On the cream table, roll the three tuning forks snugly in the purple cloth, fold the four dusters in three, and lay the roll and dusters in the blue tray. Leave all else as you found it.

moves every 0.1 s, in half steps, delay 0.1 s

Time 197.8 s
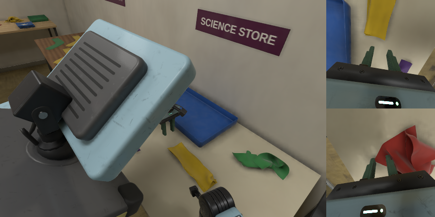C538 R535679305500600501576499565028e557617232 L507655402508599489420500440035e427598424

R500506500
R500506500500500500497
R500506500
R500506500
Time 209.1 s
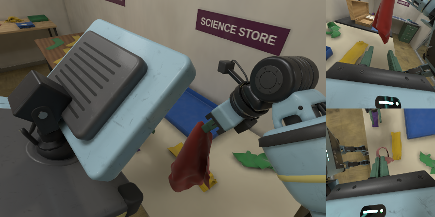C538 R527583333467587538576500565002e558582253 L486638381564518425424500435039e374623426

hold
hold
hold
hold
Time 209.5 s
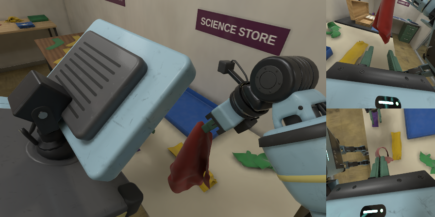C538 R527583333467587538576500565002e558582253 L486638381564518425424500435039e374623426

hold
hold
hold
hold
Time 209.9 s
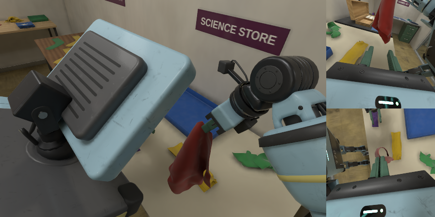C538 R527583333467587538576500565002e558582253 L486638381564518425424500435039e374623426

hold
hold
hold
hold
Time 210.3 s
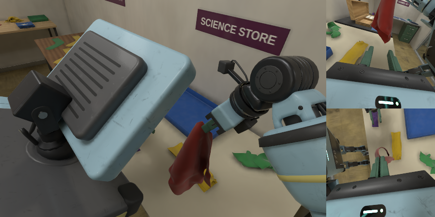C538 R527583333467587538576500565002e558582253 L486638381564518425424500435039e374623426

hold
hold
hold
hold
R500500500499494498500 L501500497e501510497
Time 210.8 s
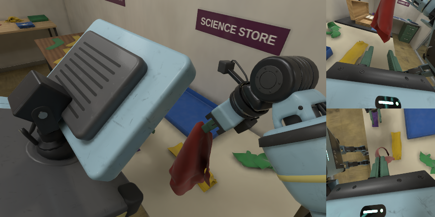C538 R527583333467587538576500565002e558582253 L486638381564518425424500435039e374623426

R500500500500488496500 L503500497e503514497
R500498500500484494500 L502502495e503514497
R500498500502480493500 L504502494e504510499
R498498501501478491500 L504500494
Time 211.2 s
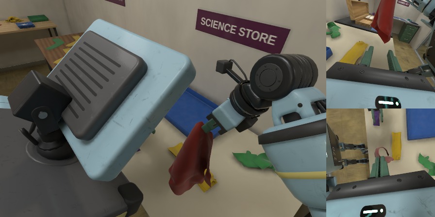C538 R527582333467588535569497572002e558582256 L486638380564518425424500435039e375625425

R500500500501478491500 L504500494
R500498500498476490500 L504502494
R500498500500474489500 L506502493
R498498501500474489500e496490512 L506502493
